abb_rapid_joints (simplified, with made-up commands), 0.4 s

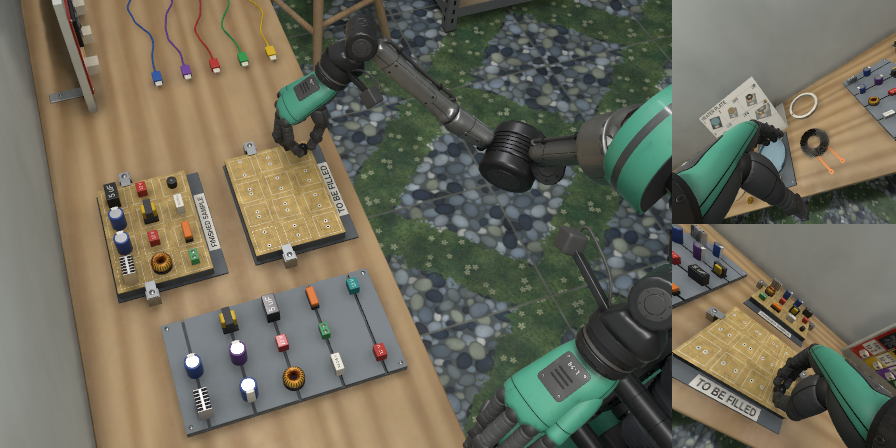R joints 24 38 47 95 39 -98 -24, 431 -612 67, 0 0 -100, 98 -19 0, 8, tips 15 33 124, 24 54 125, 6 58 125, -10 42 56, -22 42 51. L joints 123 28 -78 107 77 -98 76, 491 9 277, 0 0 -100, -100 0 0, 96, tips 15 12 123, 21 -106 124, 4 -106 125, -13 -107 122, -28 -104 102. Torso joints 169. Base. Camera 832 210 1104, -29 -51 -81, -87 49 1
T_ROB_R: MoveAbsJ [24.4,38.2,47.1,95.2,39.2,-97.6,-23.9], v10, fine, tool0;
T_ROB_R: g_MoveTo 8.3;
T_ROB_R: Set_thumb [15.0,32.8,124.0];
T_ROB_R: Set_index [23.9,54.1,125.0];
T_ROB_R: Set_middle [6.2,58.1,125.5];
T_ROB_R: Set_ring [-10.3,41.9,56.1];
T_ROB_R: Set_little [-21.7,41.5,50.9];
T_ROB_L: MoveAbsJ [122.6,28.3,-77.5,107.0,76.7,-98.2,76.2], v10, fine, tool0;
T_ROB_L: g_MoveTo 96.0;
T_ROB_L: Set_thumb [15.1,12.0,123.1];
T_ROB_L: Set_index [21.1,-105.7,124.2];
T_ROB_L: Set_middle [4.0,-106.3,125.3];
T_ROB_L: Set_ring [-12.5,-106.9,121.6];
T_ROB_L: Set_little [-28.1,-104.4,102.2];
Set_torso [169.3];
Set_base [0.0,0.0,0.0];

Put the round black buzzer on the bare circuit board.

T_ROB_R: MoveAbsJ [24.2,39.4,48.2,90.9,39.5,-95.1,-27.1], v80, fine, tool0;
T_ROB_R: g_MoveTo 0.0;
T_ROB_R: Set_thumb [16.2,43.0,121.4];
T_ROB_R: Set_index [22.8,49.7,123.3];
T_ROB_R: Set_middle [5.6,52.7,122.8];
T_ROB_R: Set_ring [-10.5,42.2,56.0];
T_ROB_R: Set_little [-21.3,41.5,50.7];
Set_base [-0.1,0.1,0.0];
